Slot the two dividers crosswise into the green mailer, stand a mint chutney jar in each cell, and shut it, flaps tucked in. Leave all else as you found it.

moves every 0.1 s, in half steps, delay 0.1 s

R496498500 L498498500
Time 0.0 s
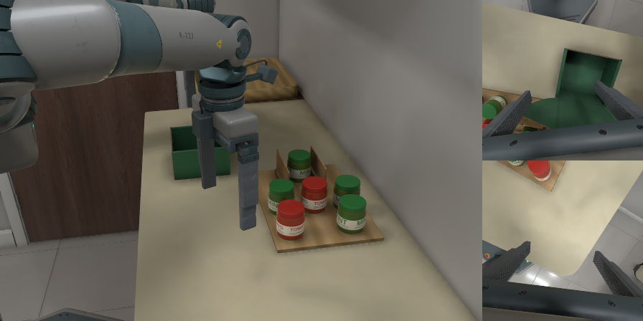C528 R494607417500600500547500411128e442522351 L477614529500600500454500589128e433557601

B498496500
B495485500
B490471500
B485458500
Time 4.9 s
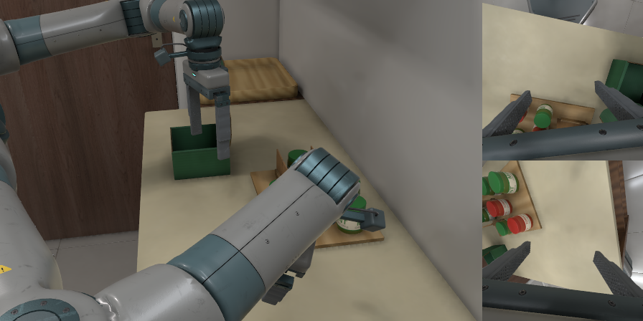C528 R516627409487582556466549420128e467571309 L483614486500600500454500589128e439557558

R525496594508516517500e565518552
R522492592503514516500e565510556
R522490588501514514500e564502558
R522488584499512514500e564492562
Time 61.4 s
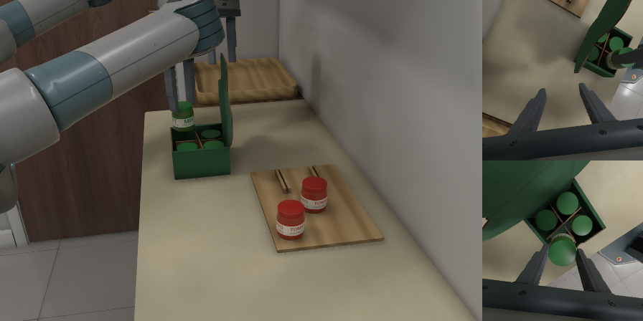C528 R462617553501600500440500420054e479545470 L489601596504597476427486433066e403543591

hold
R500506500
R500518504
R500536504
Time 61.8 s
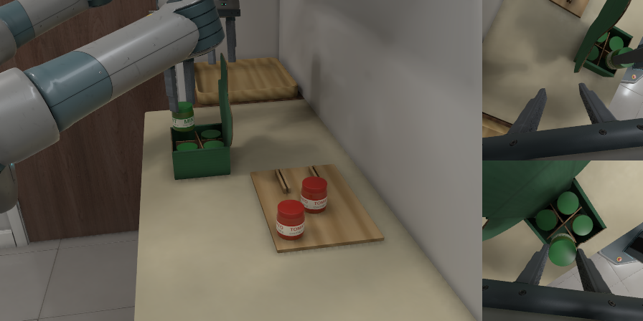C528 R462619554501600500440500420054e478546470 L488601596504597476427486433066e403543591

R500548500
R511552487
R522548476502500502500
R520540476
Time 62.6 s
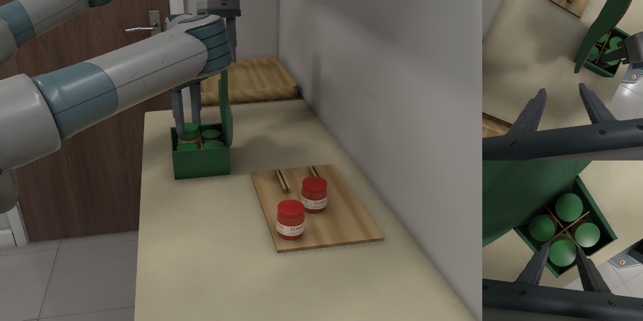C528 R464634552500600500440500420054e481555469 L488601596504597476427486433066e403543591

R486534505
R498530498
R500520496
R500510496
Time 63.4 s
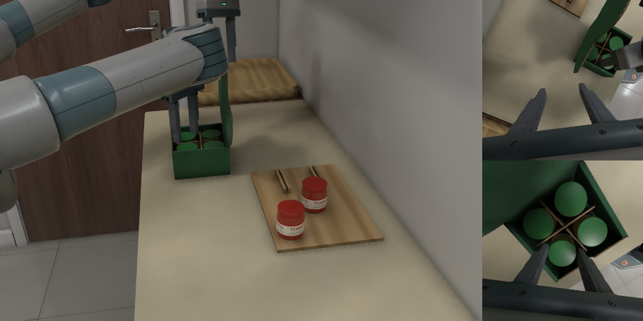C528 R462641553500600500440500420058e480559471 L488601596504597476427486433066e403543591

L500498496
hold
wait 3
R500496496 L497496494
hold
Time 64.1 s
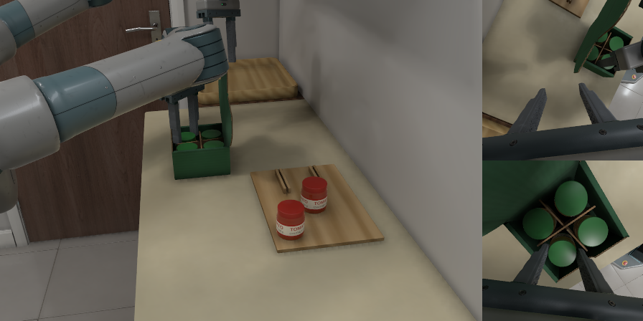C528 R463641553500600500440500420058e480559471 L488601596504597476427486433066e403543591

hold
R500498496
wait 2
R500468498 L509494489499506494500
R500436496502496498500 L520490478501510488500
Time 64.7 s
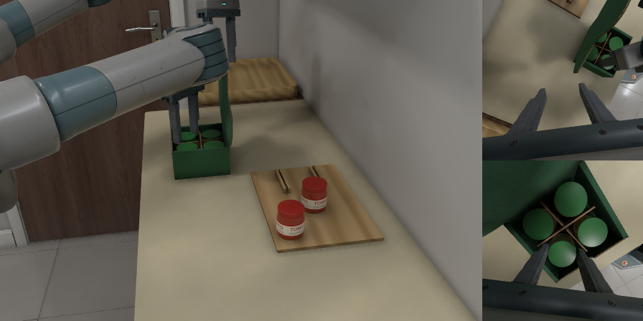C528 R463640553499600500440500420058e480558470 L489601596504597476426487434066e403543591

R505408493511476493500e514444477 L533482463502514480500
R513404489521452488500e532440453 L542476450502514476500
R521416488531426483500e548448431 L549470437504514476500
R525436486536412479480e560470414 L552468429504510476500
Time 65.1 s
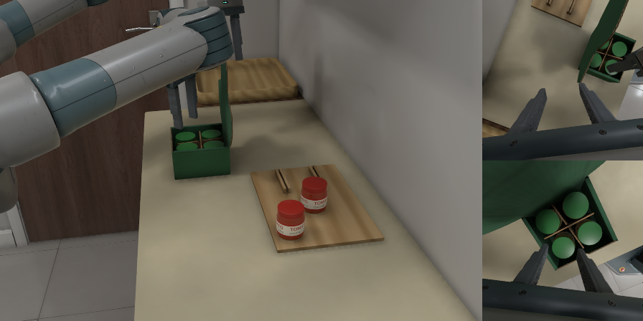C528 R464625552504599511460512409058e485548463 L495598589514596476420497440066e402542592

R529454483540404472500e564482406 L553468425504506480500
R530464481539404466474 L551468423504502482500
R534470477537406461500 L547466421504502482500
R536474475536408455500 L543466418506504481500
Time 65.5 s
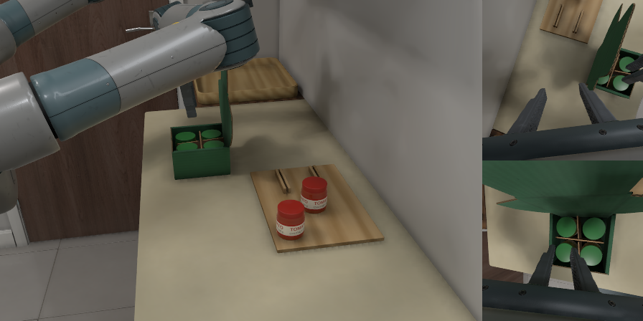C528 R470618550509592537518535408031e496545446 L505593576525595479419508442066e403539590

R538478472535410449500 L535466417506512481500
R537482470535414443496e545514396 L528468413506522479500
R539488468534418437500 L518468412506534477500
R537490468532420433493 L508470411506544477500
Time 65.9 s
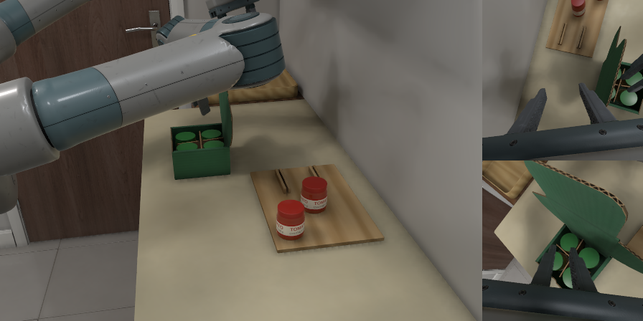C528 R477615545511578561572536440027e504547428 L510588562533592479415520452066e404537589

R537494468532424429500 L495476420506550479500
R537496468531428427480 L490482431507550483500e500502500
R533498471530438431500 L487488447507542485500e500506502
R528498475527448439500 L488488459505532489500
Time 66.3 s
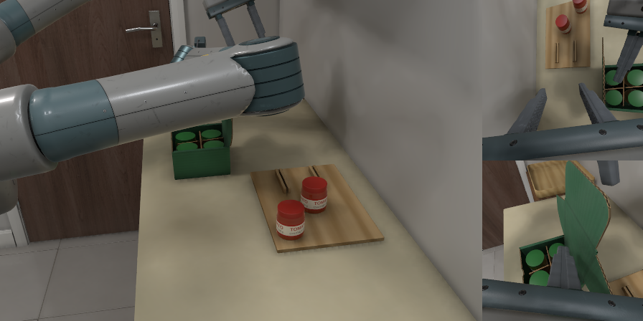C528 R483614540510560579598506483000e509553411 L510584550537589473408532479066e403537589

R517500484518468460500 L490492475501520494500
R507498491
hold
hold
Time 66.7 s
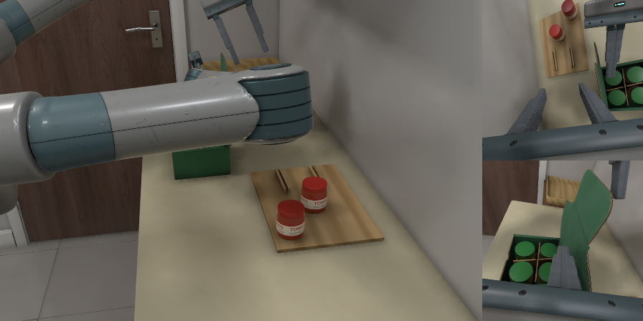C528 R486615538508552585599489497000e510558404 L509584547537588470407534487066e403538590

R498498500500500500500
hold
R500498498 L494498497
R506498499 L463498493
R510496501 L429496490
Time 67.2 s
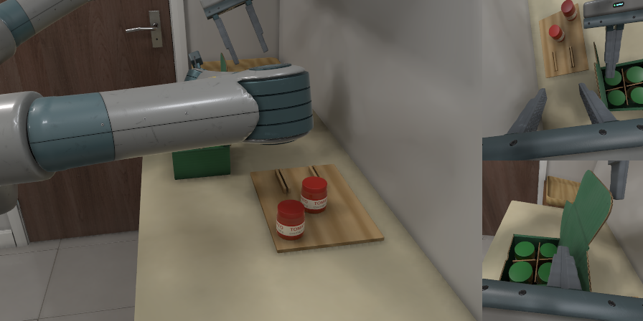C528 R486615538508552585599490497000e510558405 L507584547536588470407534487066e402538591

R508496501 L411498488
L411502488
L421514487
L431526488e450508525
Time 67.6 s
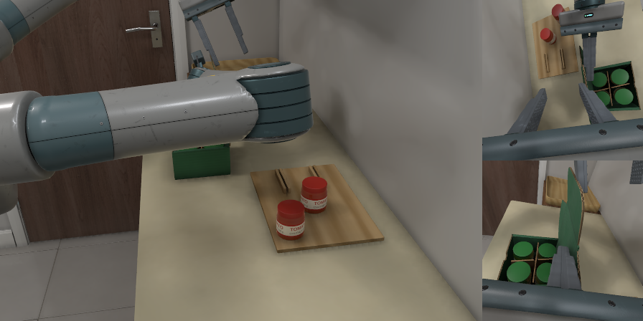C528 R487615539507552585599490498000e510557404 L493584545537588471407535487065e390539597

L439540490500500502500
L449552491
L463562493
L480568496
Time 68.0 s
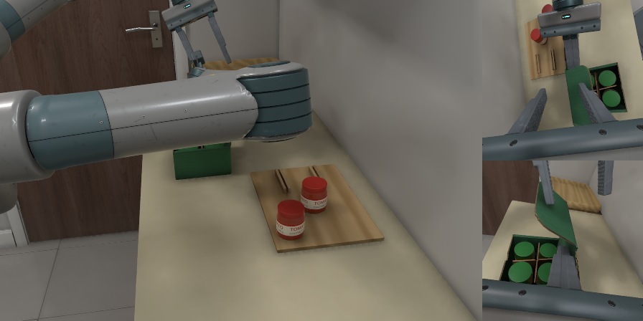C528 R486615539507552585599490498000e510557405 L484592544538588471407536487065e382541600

L496564498
L508558499
L510542499
L508526499
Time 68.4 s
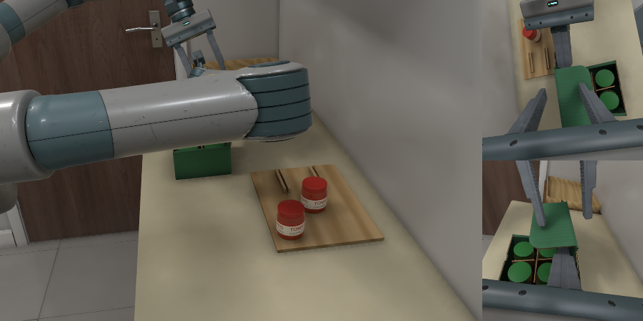C528 R487615539507552585599490498000e510557405 L485602544537588471407535487066e383546601

L497492506
R499496492 L489460515
R491492471e500492480 L497432530
R483488443496502502500 L510422543500498502500e503468492
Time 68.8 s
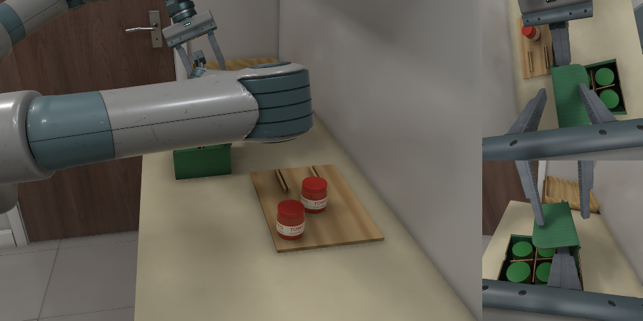C528 R487614538508552585599490497000e510557403 L484598547537588471407534487066e382545602

R480488411482512518500 L532430565499488508500e523466484
R482490393465522533512 L548448584495474516500
R488492393454530544500 L557476599492458527500
R495498400450532547500 L558500607491448533500
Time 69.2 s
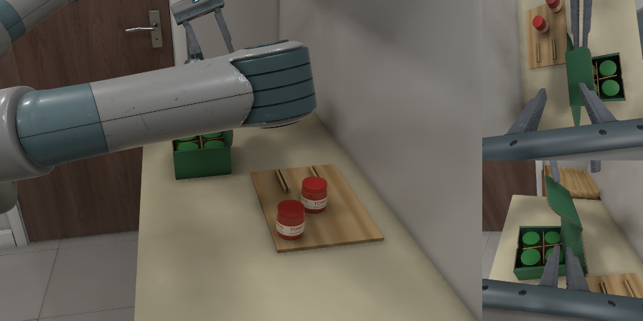C528 R485613522508565575599503487012e508542396 L491588560533590472407526474066e387540599

R514498412450538547513e469398493 L555524614491438539500
R539498422450544545500e480440496 L549542616492432541500
R562498432448552543505e489468509 L536560613494426545500
R588500448445556539500e493482537 L512586605494424547500
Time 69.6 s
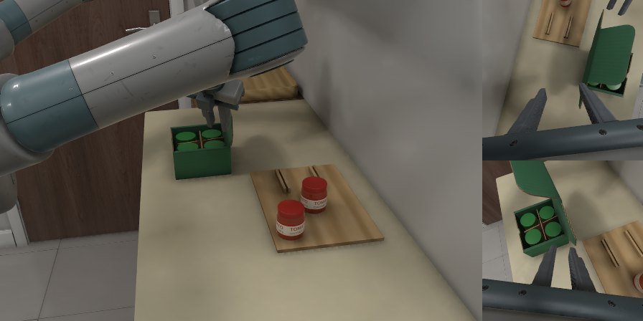C528 R491613508504586552589521459030e504529394 L499594580519595476420501440066e401540591

R596500469447554533536e494488567 L486602590496426547500
R586500492452544526500 L466600567499438538500
R561500509464530519500 L464580543503454528500
R531498511479516510500 L474546520
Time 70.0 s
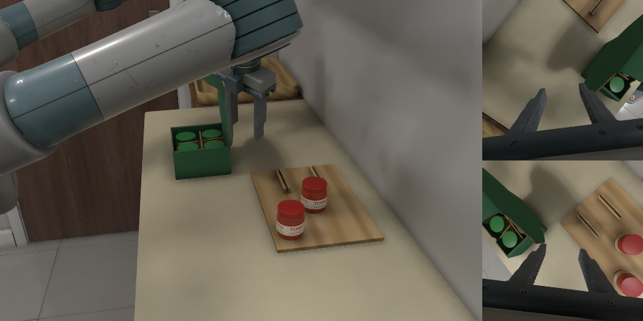C528 R506613505498597525570519432066e503528405 L496610593505598478450484415066e409546588

L484520505503490506500
R502498498 L494502497
hold
hold
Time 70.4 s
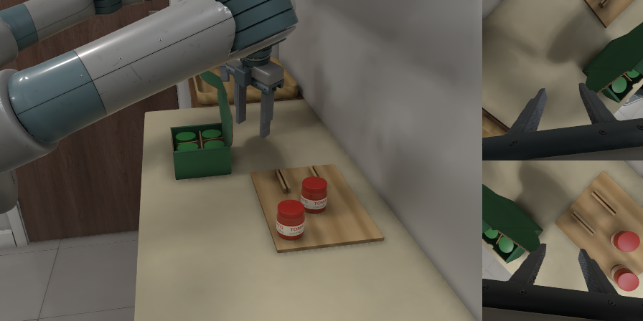C528 R507613506497598521568517429066e503528409 L495613594503598480454483413066e409547588

hold
hold
L498500498
R498498498 L498500498
hold
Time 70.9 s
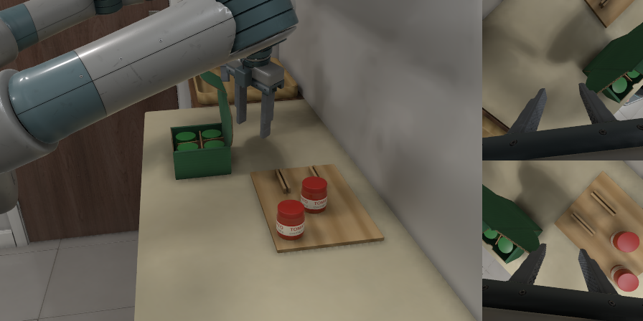C528 R507613506497598521568517429066e503528409 L495613594503598480454483413066e409547588

hold
hold
R486498503498500500500 L481496494500498500500
R470498505498498500500 L465496489500496500500
R456498502 L451496488
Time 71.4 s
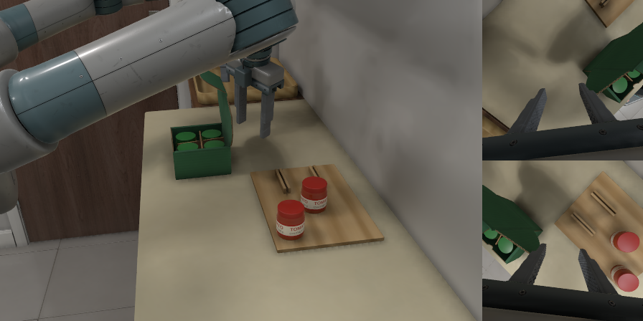C528 R507614507497598521568517429066e503527410 L494613593503598480454483413066e406547590

R450500499 L445498489
R451502494 L449500489
R453504496e495490509 L454502484
R452506500e493490515 L454504480
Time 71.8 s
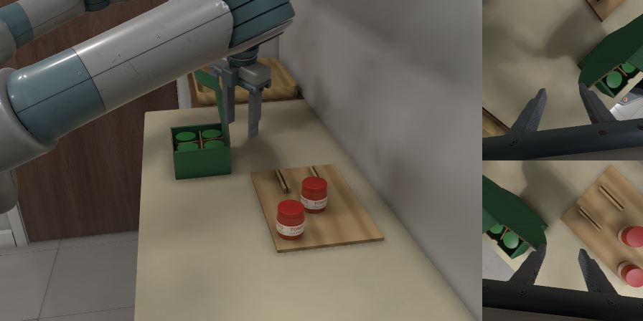C528 R499614506497598520569516429065e502526410 L485614592504598480456484412065e396546596

R446506507 L453506472e463494517
R443506517502494500500 L454506462498506500500
R448504529502486498500 L460504453498512498500
R459504538502474496500 L473504446500526496500
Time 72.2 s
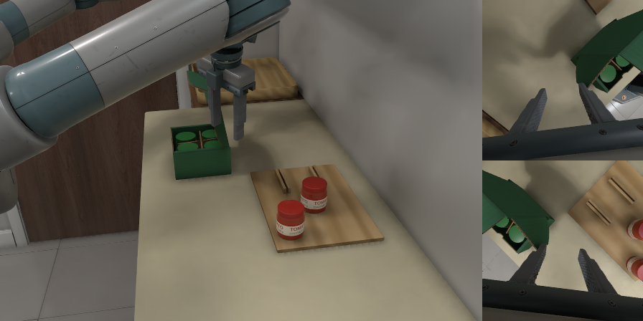C528 R490615508497598520570516431065e500523414 L477615588504598480454484413065e389545599

R472504543501460492500 L485502445501540492500
R484502546503444488500 L499500444501558488500
R490502549505430486500e498530548 L509500443501570486500
R497500553505422484500e498532548 L515498444501578484500
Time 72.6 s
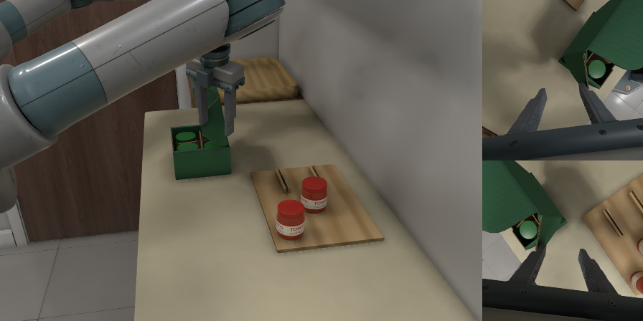C528 R485616516497598520586513451065e500527422 L475615580503598480433488427066e388546599

R499498554503416484500e497532551 L517496444503582484500
R501494552502414482500 L517494446502586482500
R498492548504410480500 L513492447502590482500e525508490
R496494541504410480500 L508492453502590480500e523508492
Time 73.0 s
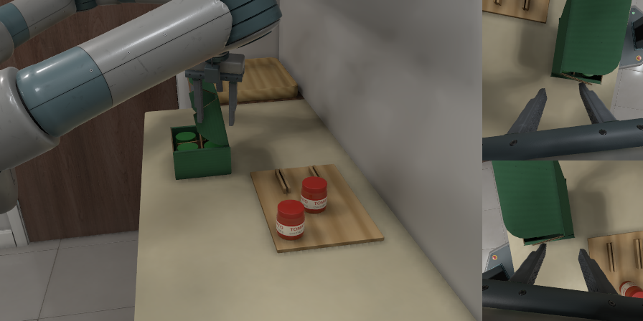C528 R486615525496598520600504498065e499532430 L478615571503598480405496469066e392547598

R489496533504414482492 L500494460502586482492e516508495
R475506516503440488500 L483504469501560486500
R462516503503468494500 L466516481
R459526496 L459526490500510498500
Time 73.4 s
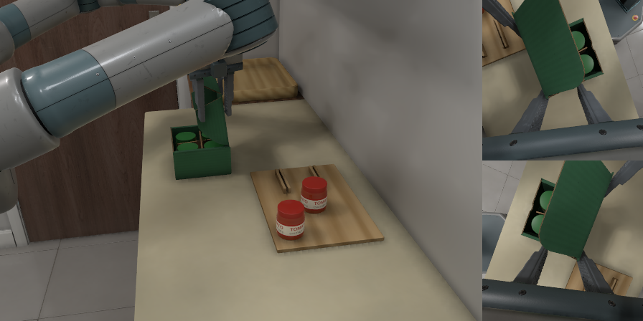C528 R483616530497598520590495542058e499535434 L478615565503598480401506513058e391549599

R463532493 L463532491
R471536493500500500500 L471534495
R479536492 L480536496
R485534489 L484534499
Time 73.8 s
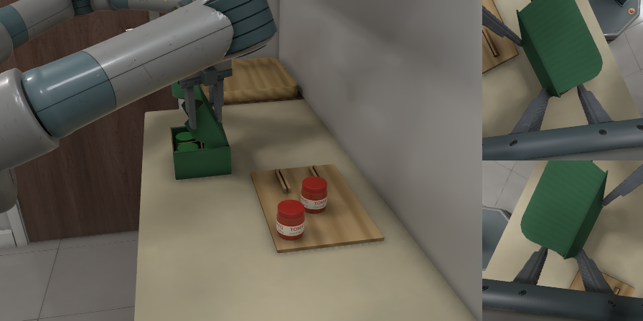C528 R477621530497598521589493544058e499537435 L472621564503598480402507516058e387552601

R489534487e504516502 L488526503
R493530487 L499490508
R495526488 L511452507500498502500
R497518490 L522426498501490506500
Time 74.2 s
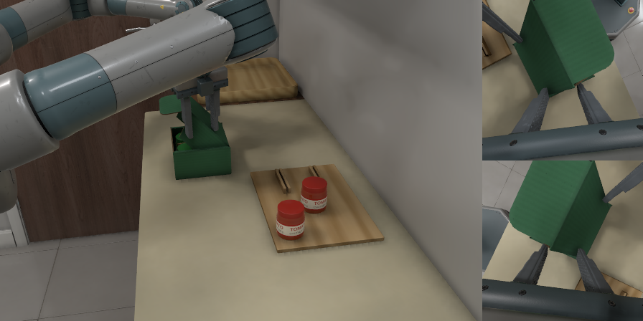C528 R476626528497598521589493545058e500538435 L471623565503598479401506516058e387552601

R497508490 L526430482499478514500e548458472
R500488476498502500500 L530460459498462524500
R494466456496504500493 L529490441499452532500
R472444440492510497500 L515518442501458528500
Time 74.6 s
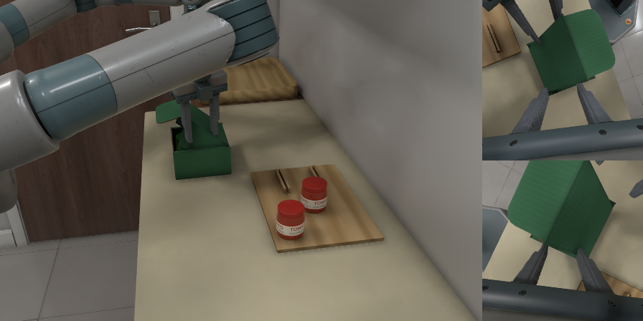C528 R476627526498598520589493544058e500537433 L475614562497598478400497501058e396546596

R440436437486518495460e476426496 L498532458500472518500
R402448457485522493465e455422536 L490528479
R374468483485524493487e442434570
R358488509488524495500e430452597 L496506498500498500500
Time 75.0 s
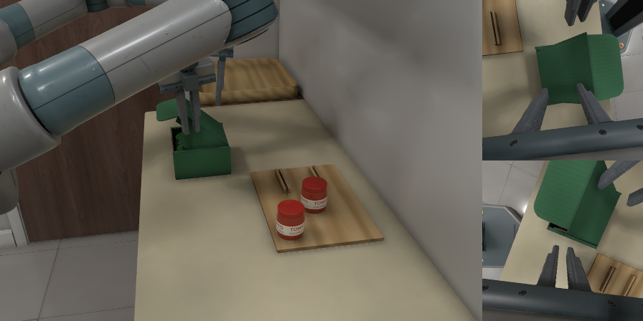C528 R465618517502599514593493535009e494524435 L476618555490597477402486485058e400547594

R362502529489524495500e420468616 L498502498
R388516554489524495500e417492626
R423528577489522493491e419516626
R461532584489518495500e433534606
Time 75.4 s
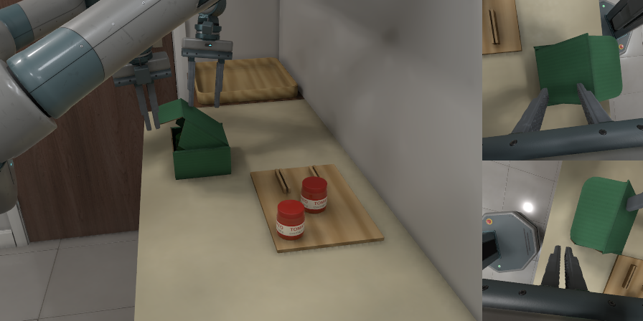C528 R443618524508599507597491522000e480520456 L476619555490597477402486484058e401547594

R487532576492514497500
R502520548
hold
hold
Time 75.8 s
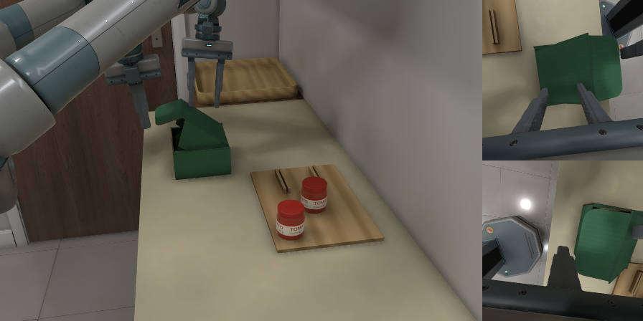C528 R440623536510600501598490515000e473526466 L476619555490597477402486484058e401548594

hold
hold
hold
hold
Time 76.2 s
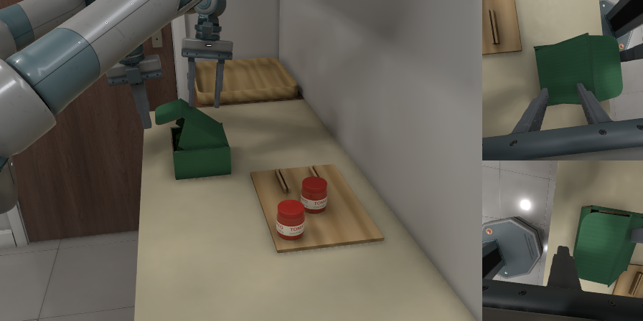C528 R441624536510600501598490515000e473525466 L476619555490597477402486484058e401548594

R498496496
hold
hold
R500498496
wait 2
R510496497 L498500496
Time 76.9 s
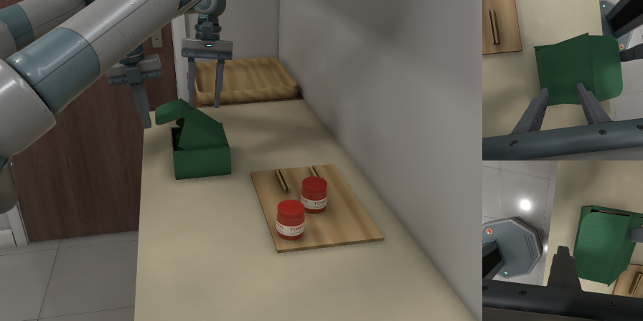C528 R441623536510600501598490515000e473525466 L476619555490597477402486484058e401548594

R520496496500500498500 L495502494500502500500
R526514498 L495504494
R526536500
R528550501 L496502496
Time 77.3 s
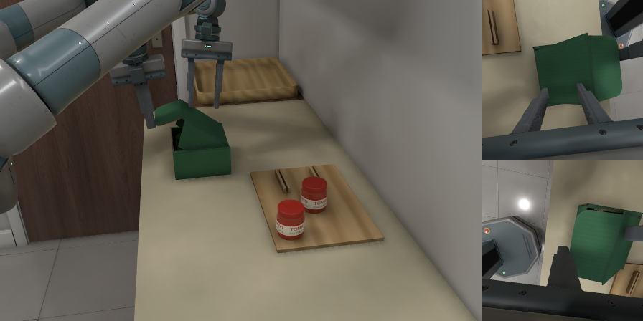C528 R444626536510599501598490515000e475527466 L475619555490597477402486485057e401548594

R534552503 L496502496
R543542504e518532498
R545530504 L496504496
R538514503 L491508495
